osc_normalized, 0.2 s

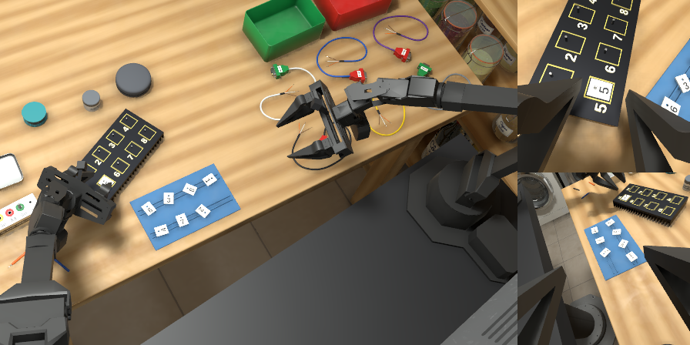R 314 -172 217, 26 79 -56, 95 -32 -2, 66. L 490 144 70, 29 -63 -72, -91 -42 1, 38. Camera -91 394 1446, 28 -35 -90, -58 -80 13

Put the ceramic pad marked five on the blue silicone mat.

[0.000, 0.000, 0.000, 0.000, 0.000, 0.000, -1.00, 0.022, -0.049, -0.054, 0.008, -0.005, -0.027, -0.15]
